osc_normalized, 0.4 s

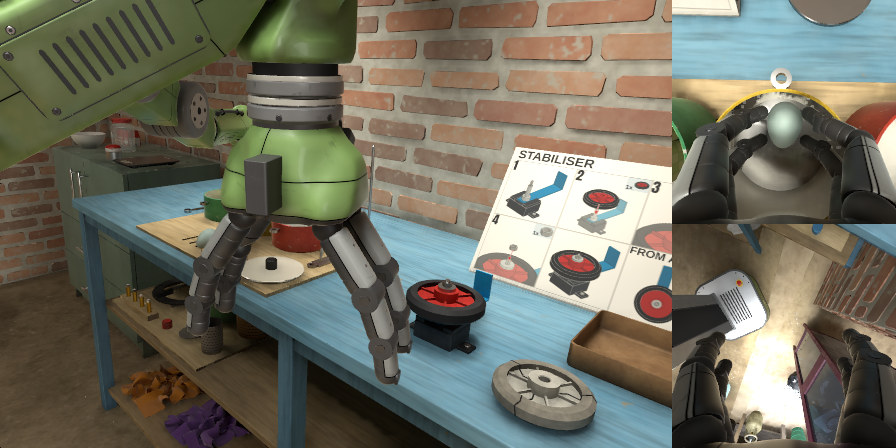R 368 -121 219, 2 4 -100, 93 -38 1, 126, tips 18 -74 147, 18 74 147, -18 74 147, -18 -74 147. L 260 772 46, 27 26 -93, 70 -72 0, 36, tips 19 27 146, 18 -25 146, -18 -27 146, -18 28 146. Base. Camera 380 -432 396, 4 95 -29, 100 -3 4

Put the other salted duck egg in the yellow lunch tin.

[0.000, 0.000, 0.000, 0.000, 0.000, 0.000, -1.00, 0.000, 0.000, 0.000, 0.000, 0.000, 0.000, 0.000, 0.000, 0.000, 0.000, 0.000, 0.000, -0.007, -0.002, 0.011, 0.000, 0.000, 0.000, 0.39, -0.006, 0.001, 0.008, 0.000, -0.012, 0.007, 0.000, -0.002, 0.006, 0.000, -0.006, 0.003, 0.000, 0.000, 0.000]
